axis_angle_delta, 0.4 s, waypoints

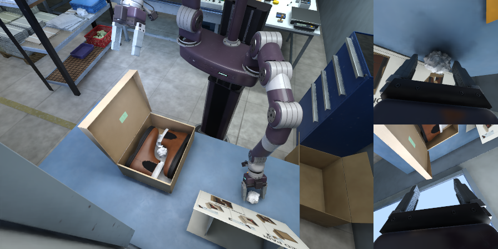R 483 -160 1379, 58 15 -80, -5 99 16, 86. L 421 471 807, 43 38 -82, -66 75 0, 86. Base. Camera 832 322 1727, -50 -32 -80, -58 82 4

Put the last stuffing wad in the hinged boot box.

right position: 0.0 0.0 0.0
left position: 0.1 0.0 -0.1; rotation: 0.62 -0.78 -0.09 0.1; gripper: 4.6
